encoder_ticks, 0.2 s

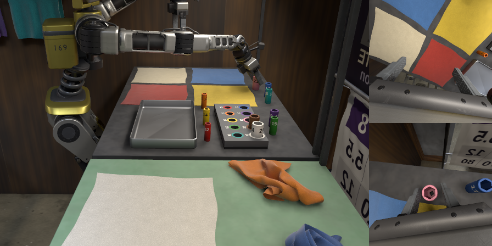R joints 86 7 -97 35 77 -51 30, 728 -113 43, 57 5 -82, 8 -100 0, 48. L joints 117 14 -90 87 -64 97 -105, 403 7 243, 0 0 -100, 0 -100 0, 110. Torso joints 368. Base. Camera 15 -1429 507, 25 87 -42, 96 -27 1
3029,2129,946,2449,2921,1466,2392,48,3384,2211,1019,3041,1324,3155,849,110,368,0,0,2048

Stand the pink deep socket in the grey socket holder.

3029,2129,946,2449,2921,1466,2392,8,3384,2211,1019,3041,1324,3155,849,110,368,0,0,2048
